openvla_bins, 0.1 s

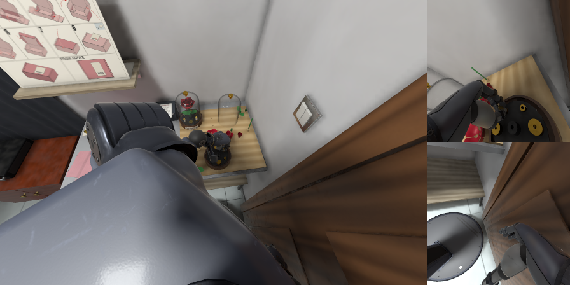R 183 473 570, -34 68 65, 60 -38 71, 96, tips 15 -12 123, 21 106 124, 4 106 125, -13 107 122, -28 104 102. L 52 31 756, 10 43 90, -87 47 -13, 1, tips 15 -38 124, 24 -54 125, 6 -52 125, -10 -42 58, -21 -41 53. Base. Head 51 60. Camera 1537, 0 -50 -87

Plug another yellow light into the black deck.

128 128 128 128 128 128 255 128 128 128 128 128 128 128 128 128 128 128 128 128 128 128 128 128 128 128 128 128 6 128 130 128 128 126 128 128 126 128 128 128 128 128 128 128 128 128 128 128 128
